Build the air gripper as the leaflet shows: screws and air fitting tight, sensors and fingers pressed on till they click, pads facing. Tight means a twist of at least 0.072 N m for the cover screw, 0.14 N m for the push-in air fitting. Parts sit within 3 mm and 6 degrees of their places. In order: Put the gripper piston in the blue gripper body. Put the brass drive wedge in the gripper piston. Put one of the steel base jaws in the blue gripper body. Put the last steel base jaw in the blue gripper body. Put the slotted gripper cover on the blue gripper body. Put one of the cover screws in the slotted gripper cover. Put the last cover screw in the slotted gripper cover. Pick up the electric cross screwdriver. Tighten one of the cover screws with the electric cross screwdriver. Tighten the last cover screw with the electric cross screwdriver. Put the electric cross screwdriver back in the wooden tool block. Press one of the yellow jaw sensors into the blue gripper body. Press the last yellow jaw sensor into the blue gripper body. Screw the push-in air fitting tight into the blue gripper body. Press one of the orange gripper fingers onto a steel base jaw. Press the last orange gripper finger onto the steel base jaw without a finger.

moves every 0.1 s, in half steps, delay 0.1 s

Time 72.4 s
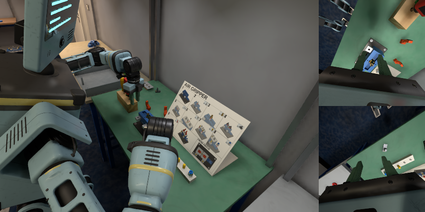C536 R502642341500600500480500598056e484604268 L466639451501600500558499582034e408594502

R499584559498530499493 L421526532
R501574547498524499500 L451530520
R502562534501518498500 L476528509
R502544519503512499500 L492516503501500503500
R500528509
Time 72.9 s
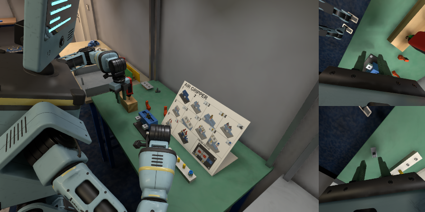C536 R502662356500600499505501600036e489624281 L448644459501600500558500581034e392598511

hold
R500504500500500500503
R500500500 L500502500
R500500500500500500496
hold
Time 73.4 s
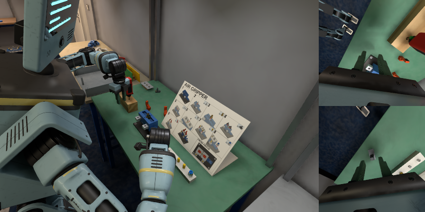C536 R502666357500600500508500600039e489625282 L448645459500600500558500582034e392598511

hold
R502510501500502500500
R502524501500504500500
R502534501
R502538501
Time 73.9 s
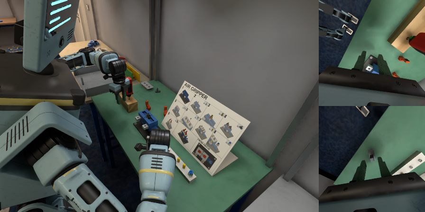C536 R502669357500600500509500600034e489626282 L448645459500600500558500582034e392598511

R500532500
R498520499
R500508500
hold
hold
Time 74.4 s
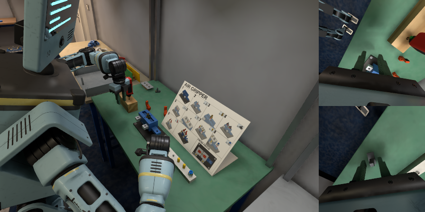C536 R503675357500600500510500600034e487628281 L448645459500600500558500581034e392598511

R500500500500500500466
hold
hold
hold
hold
hold
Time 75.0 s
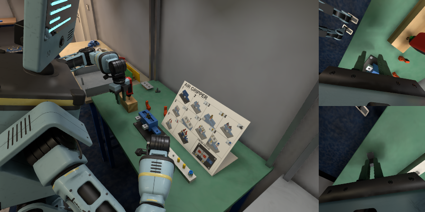C536 R503675357500600500509500600011e487628281 L448645459500600500558500582034e392598511

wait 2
R500482500
R500462504500502500500
R498434523500508500500e525488527
R493416545500516500500e543478550
R492414571500524500500e558468575
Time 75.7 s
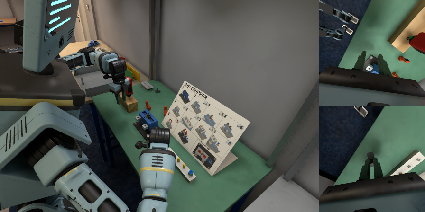C536 R502665360500600500514500599011e490627284 L448645458500600500558500582034e392598511

R490426590500530500500e564460595
R486438602499534502500e561452607 L500500500
R485446610500536500500e552442612
R485456614500538500500e541432611
R484464616500540500500e531424611
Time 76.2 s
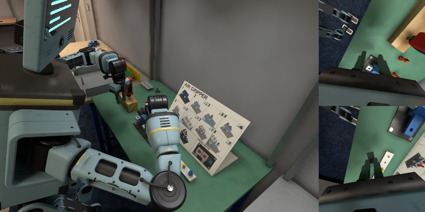C536 R499647386500600500542500591011e506615309 L448645458500600500558500581034e393598511

R485470619502540501500e520428610
R485476619503540499500e505452614 Le499496502
R484486620501540498500e492478617
R485492619503540499500
R487506606502536501500
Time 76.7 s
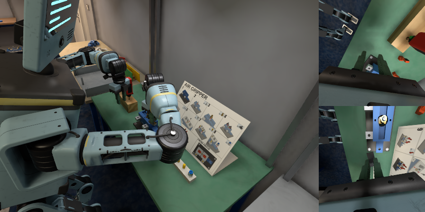C536 R495641421500600499575501566011e509600346 L448645459500600500558500581034e392597511

R489512585502528501500
R493520554503518499500
R496522527503510499500
R500514509
R501504503500500500500
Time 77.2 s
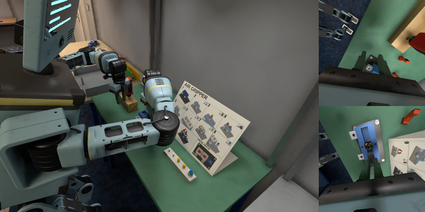C536 R493645434500600500584500554011e505601358 L448645458500600500558500581034e392597511

hold
hold
R498510499
R496518498
R495526497
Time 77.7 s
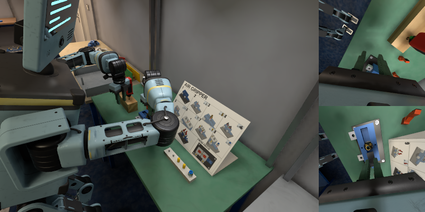C536 R493647435500600500584500554011e505602359 L448645458500600500558500581034e392597511

R494526499
R496520500
R500510500
R502504501
R502504501
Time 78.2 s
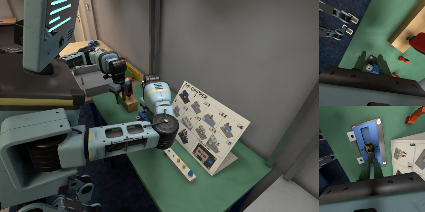C536 R492651434500600500584500554011e505605358 L448645458500600500558500582034e392597511

R504504502
hold
R500506500
R498504499
hold
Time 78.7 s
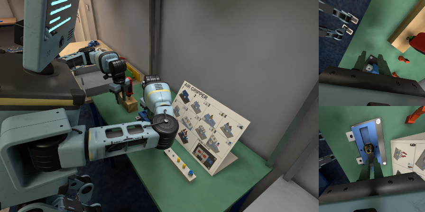C536 R492652435500600500584500554011e505605358 L448645459500600500558500582034e392597511

hold
hold
R500504500
R500508500
R500510500
R500508500
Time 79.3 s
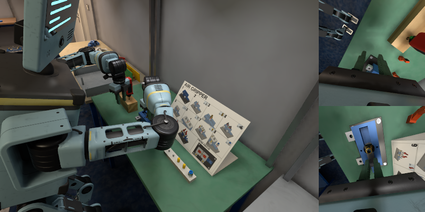C536 R492654435500600500584500554011e505606358 L448645458500600500558500582034e392597511

hold
hold
R500504500500498500514
R500504500500498500512
hold
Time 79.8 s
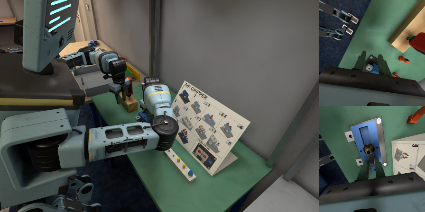C536 R492655435500600501584500555025e505607358 L448645458500600500558500582034e392597511

R500498500
hold
hold
hold
R500484500 L500484500
R500468500 L500464500
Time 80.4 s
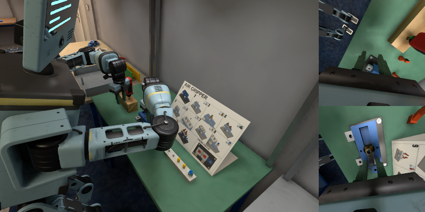C536 R492655435500600501584500555023e505607358 L448645458500600500558500582034e392597511

R500448500 L500432500
R498438499 L500408500
R500446500 L500404500
R500468500 L498418499e501442494
R500486500 L500442500e499446493
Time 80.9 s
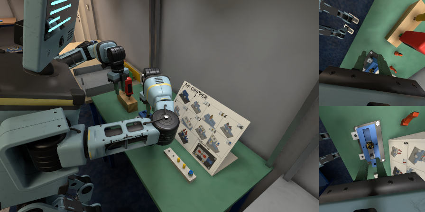C536 R492642434500600501584500555023e505600359 L448627458500600500558500582034e394588510

R500494500 L500464500e495460496
L500484500
hold
hold
hold
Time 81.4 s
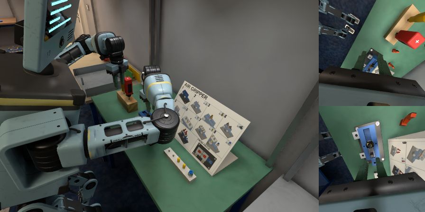C536 R492640434500600501584500555023e505599359 L448618458500600500558500582034e393580509

B501502499
B503506496
B507511492
B511517488
R500502504 B514523484
L500502504 B517528480
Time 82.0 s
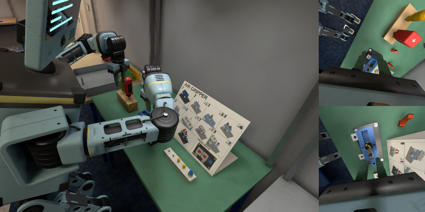C536 R493640438500600501585500552023e504599363 L450617463500600500560500580034e397580517

B519531478
B521533476
B522535475
B522535475
B522534476
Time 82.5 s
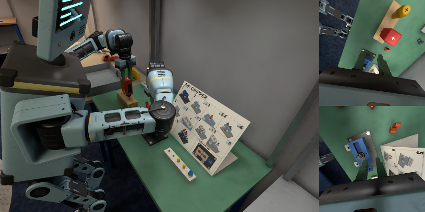C536 R498640447500600501589500546023e503599371 L457618476500600500566500575034e407580532

B521532477
B518529479
B516525482
B513521485
B509515489
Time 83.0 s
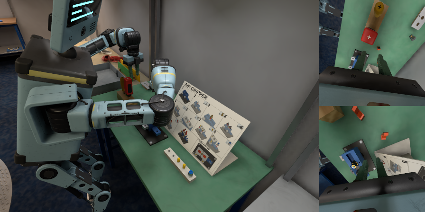C536 R504640458500600500592500538023e502599381 L465618490500600500572500569034e420580549

B505509493
hold
hold
hold
hold
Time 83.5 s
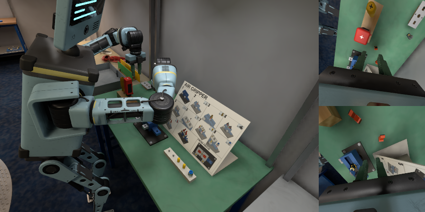C536 R505640460500600500593500536023e502599383 L467618493500600500574500568034e424580554

hold
R502490490500492500500 L507494510500496500500
R505484474500480500500 L514490522500490500500
R510490445500458500500 L527506546500478500500
R516506417500436500500 L542528568500468500500
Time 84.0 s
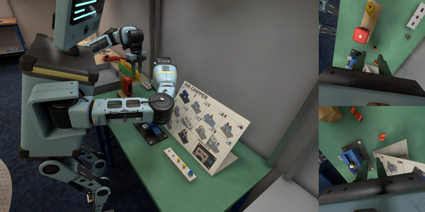C536 R506638456500600501589500546023e503598378 L469616496500600500570500571034e423580555

R520522399500422500500 L550546578500462500500
R520532395500416500500 L551556581500460500500
R519538392500414500500 L551562581501460498500
R519542392500414500500 L551564581501462498500e492522507
R518548394499416502500 L549566580500462500500
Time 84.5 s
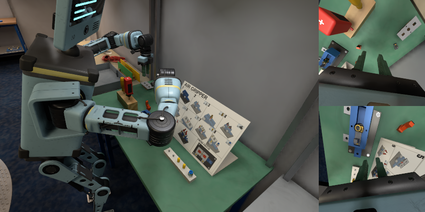C536 R511645429501600501534499594023e500603349 L483630517500600500541500591034e419588559

R519552396499418502500 L548568577501462498500
R519556401500420500500 L547572574501464498500
R517558405500424500500 L547574574501464498500
R514558421500436500500 L547576570501466498500
R510554439500452500500 L542576566501468498500
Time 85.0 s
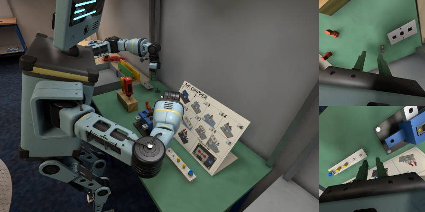C536 R515659404500600500469500595023e492607330 L494647536500600500511500599034e421595558

R506542463500470500500 L537570554500474500500
R503526484500486500500 L527560541500480500500
R502514496 L518544524501488498500
L508528510501494498500
R500500500 L504514502
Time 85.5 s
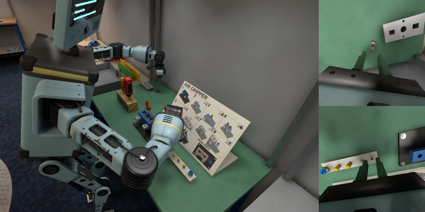C536 R517668395499600500446499584023e487609323 L502664549500600500489500599034e426603554

hold
hold
hold
hold
R500500500500498500500 L495506497500498500500e496494505
L488512497500496500500
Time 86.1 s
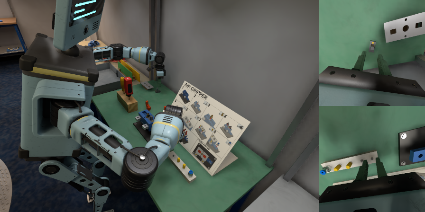C536 R517668395500600500446500584023e487609323 L503666549500600500488500599034e426604553

L486518496500494500500
L486524496500494500500
L490532498500496500500
L496534498
L500528500
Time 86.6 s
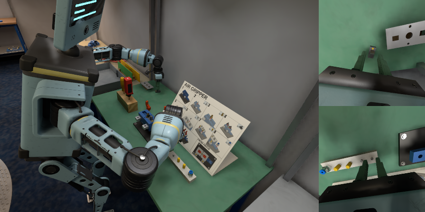C536 R517668395500600500445500584023e487609323 L499673548500600500484500599034e424605555

L502518501
L500510500
hold
hold
L500498500500500500466
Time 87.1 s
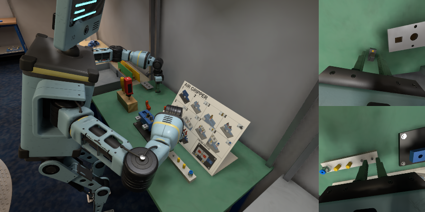C536 R517668395500600500445500584023e487609323 L499676548500600500484500599034e424608554

hold
L500500500
hold
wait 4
L500486500
L500466496500502500500
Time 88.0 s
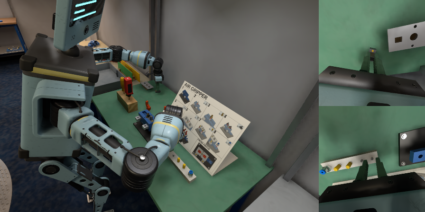C536 R517668395500600500445500584023e487609323 L499676548500600500484500599012e424608554

L497438477500508500500
L492422455500514500500
L488420431500522500500e498460504
L485430412500530500500e504464500
R500500500e502494501 L484442400500534500500e512472492
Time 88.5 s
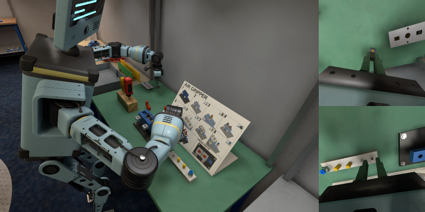C536 R517668395500600500445500584023e487609323 L498660539501600500494500600012e423601556

L480454394499536502500e519480487
L482456391499536502500e524480482
L481466388499536502500e531486477
L481470388500538500500e536488470
L481472388500538500500e537486467
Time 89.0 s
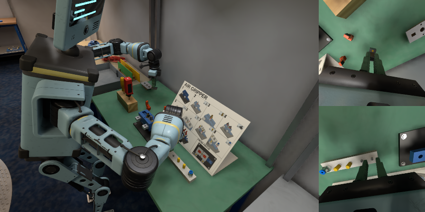C536 R517668395499600500445500584023e488608323 L493648511500600500527500596012e428595552

L482478386500538500500e543488458
L480484385500538500500e547490451
L481486383499538502500e547492447
L480490385497538501500e551494437
L482494386498538499500e548496434
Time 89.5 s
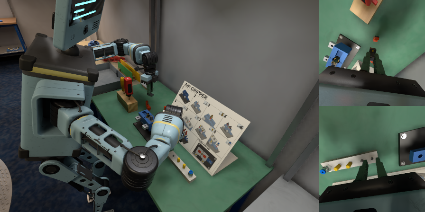C536 R517668395500600500445500584023e488608323 L487642477500600500562500579012e443591537

L483500389500538500500e545498430
L483506402500532500500
L485516423500526500500
L491518452498516499500
L496518476498508499500
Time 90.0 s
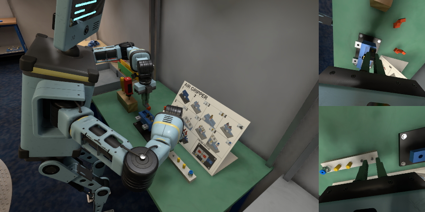C536 R517668395500600500445500584023e488608323 L483644451500600500582500557012e452593521

L500510491
L499504497
hold
hold
L503510499500502500500
